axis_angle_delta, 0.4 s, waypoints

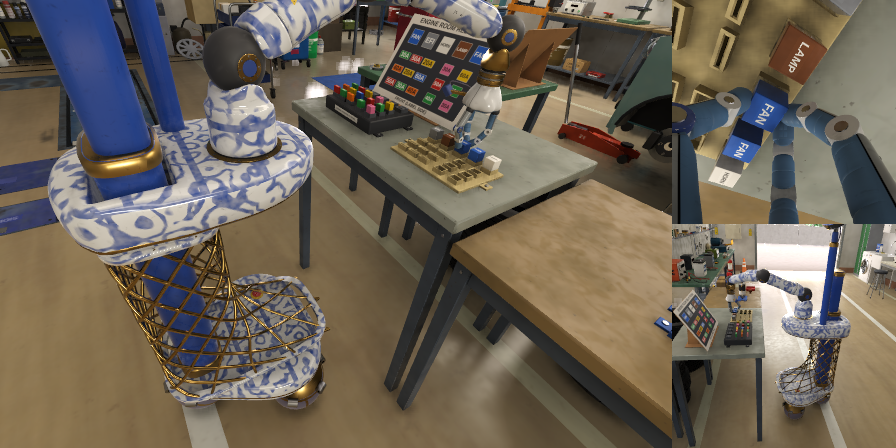R 619 -156 897, 0 0 -100, 100 1 0, 15, tips 0 -36 146, 5 2 146, -5 2 146. Base. Camera -129 -655 1254, 44 64 -63, 85 -52 7

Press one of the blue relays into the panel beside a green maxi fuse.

position: 0.0 0.0 1.8; gripper: 3.0; thumb: 0.0 2.9 -1.2; index: -3.1 -1.7 -3.0; middle: 3.2 -1.8 -3.1
base: 0.0 0.0 0.0
